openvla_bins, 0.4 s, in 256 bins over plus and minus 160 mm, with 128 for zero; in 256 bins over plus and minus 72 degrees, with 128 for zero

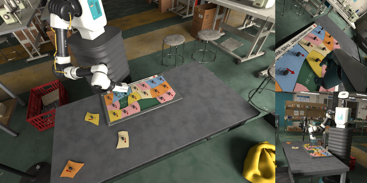R -87 27 914, 13 68 72, 91 -37 18, 18, tips 15 23 125, 15 71 125, 6 42 73, -10 41 66, -21 39 59. Base. Camera 737, -13 -68 -72

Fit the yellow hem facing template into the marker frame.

90 145 118 135 164 166 50 128 128 128 128 128 128 128 129 129 128 128 128 128 128 128 128 128 128
